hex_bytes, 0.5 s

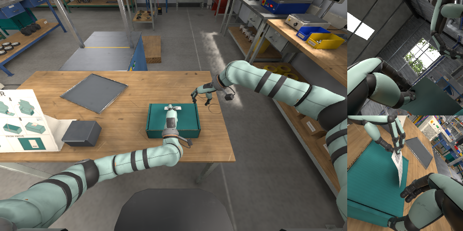R 126 444 415, 0 100 0, -94 0 34, 40, tips 13 13 104, 18 65 106, 4 66 105. L -5 442 375, -1 41 91, 5 91 -41, 0, tips 12 -32 104, 18 -40 105, 4 -41 105. Base. Head 0 48. Camera 1406, 0 80 61, 100 0 0

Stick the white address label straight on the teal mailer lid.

899AC99078008008008178008008008008008008008008007EB9657F97997F47FDFE28147F6801800800800800800800800800800800800
